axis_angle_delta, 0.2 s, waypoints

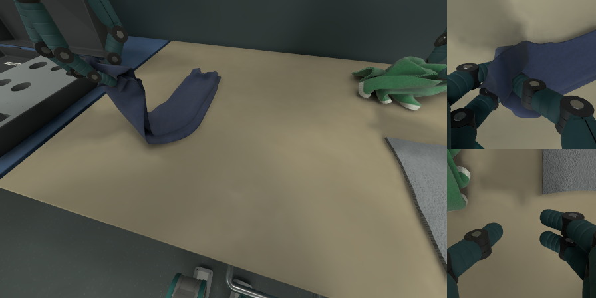R 475 -232 279, 0 0 -100, -100 -1 0, 34, tips 0 -26 145, 12 25 147, -12 25 147. L 364 248 260, 5 -5 -100, 85 -53 7, 0, tips 0 -3 143, 12 -25 144, -12 -13 149. Base. Head 15 54. Camera 179 19 373, 57 15 -81, 26 -97 0

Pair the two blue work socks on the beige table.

right position: 0.0 0.1 0.0; rotation: 0.74 0.67 -0.03 0.1; thumb: 0.0 0.0 0.0; index: 0.0 0.1 0.0; middle: 0.0 0.1 0.0
left position: 6.8 -3.3 0.5; rotation: 0.05 0.12 0.99 16.0; thumb: 0.0 -1.7 -1.1; index: 0.0 0.1 0.0; middle: 0.0 2.8 -1.2
base: -0.1 0.0 0.0
head: 0.0 -1.0
